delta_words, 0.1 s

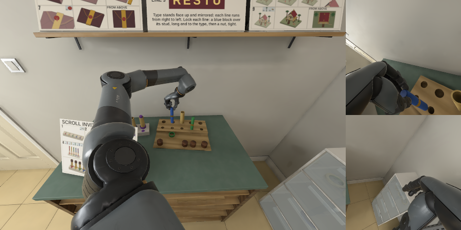R 515 204 55, 0 100 0, 79 0 61, 96, tips 17 -13 122, 29 106 123, 6 107 125, -18 107 121. L -5 426 644, 0 100 1, 88 0 -48, 13, tips 17 -32 123, 25 -62 125, 6 -61 125, -13 -41 59. Base. Head 52 37. Camera 635, 0 60 80, 100 0 0

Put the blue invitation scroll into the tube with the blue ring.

R right 0 L left 22 up 45 near 1 tipaway 0 close 12t502480493i499512496m500511495r500499498 B500500500
